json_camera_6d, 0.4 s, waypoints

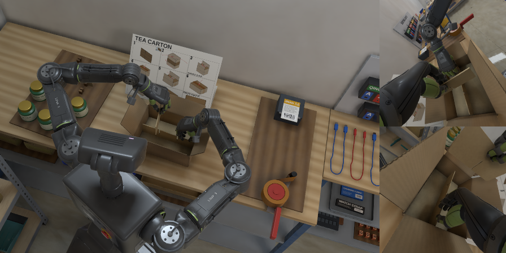R -15 52 1716, 5 56 83, -92 -30 25, 18, tips 15 30 125, 21 63 126, 4 63 125, -12 64 121, -28 66 109. L -122 -67 1609, -4 51 86, -99 -13 3, 0, tips 15 -40 124, 24 -53 125, 6 -53 125, -10 -42 57, -22 -42 52. Base. Camera 1582, 7 -52 -85
{"right": {"position": [-0.015, 0.052, 1.716], "rotation": [-0.384, 0.777, -0.499, -0.922, -0.296, 0.249], "gripper": 0.018, "thumb": [0.015, 0.030, 0.125], "index": [0.021, 0.063, 0.126], "middle": [0.004, 0.063, 0.125], "ring": [-0.012, 0.064, 0.121], "little": [-0.028, 0.066, 0.109]}, "left": {"position": [-0.122, -0.067, 1.609], "rotation": [-0.128, 0.850, -0.511, -0.991, -0.131, 0.031], "gripper": 0.000, "thumb": [0.015, -0.040, 0.124], "index": [0.024, -0.053, 0.125], "middle": [0.006, -0.053, 0.125], "ring": [-0.010, -0.042, 0.057], "little": [-0.022, -0.042, 0.052]}, "base": [0.000, 0.000, 0.000]}

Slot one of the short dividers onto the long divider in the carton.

{"right": {"position": [-0.014, 0.053, 1.718], "rotation": [-0.384, 0.776, -0.501, -0.922, -0.297, 0.247], "gripper": 0.018, "thumb": [0.016, 0.030, 0.125], "index": [0.021, 0.063, 0.126], "middle": [0.004, 0.063, 0.125], "ring": [-0.012, 0.065, 0.121], "little": [-0.028, 0.067, 0.109]}, "left": {"position": [-0.127, -0.024, 1.680], "rotation": [-0.328, 0.806, -0.494, -0.944, -0.296, 0.145], "gripper": 0.000, "thumb": [0.016, -0.051, 0.120], "index": [0.022, -0.047, 0.123], "middle": [0.006, -0.048, 0.123], "ring": [-0.010, -0.042, 0.057], "little": [-0.021, -0.042, 0.051]}, "base": [0.000, 0.000, 0.000]}
